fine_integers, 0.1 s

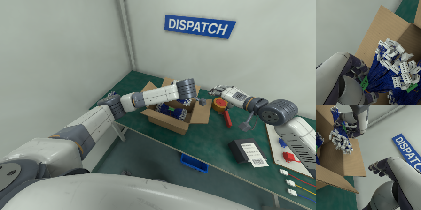R 550 -228 256, 54 8 -83, 51 76 41, 96, tips 15 -12 123, 21 106 124, 4 106 125, -13 107 122, -28 104 102. L 585 4 218, 18 40 -90, -97 24 -9, 26, tips 15 -25 124, 21 -65 125, 4 -66 125, -13 -66 121, -27 -62 109. Base. Camera 126 15 663, 63 12 -77, 19 -98 0
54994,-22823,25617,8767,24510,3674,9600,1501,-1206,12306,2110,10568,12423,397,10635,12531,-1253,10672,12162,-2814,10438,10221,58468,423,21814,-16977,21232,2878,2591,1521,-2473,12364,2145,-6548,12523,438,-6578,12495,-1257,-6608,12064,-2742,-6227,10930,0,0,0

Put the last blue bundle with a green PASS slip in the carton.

54972,-22859,25606,8769,24511,3680,9600,1492,-1200,12307,2112,10562,12425,393,10631,12533,-1256,10666,12164,-2815,10434,10224,58741,319,19914,-16973,21243,2875,1145,1770,-6167,10867,2022,-4276,11634,397,-5489,12081,-1224,-6404,12028,-2750,-6220,10932,-2,10,0
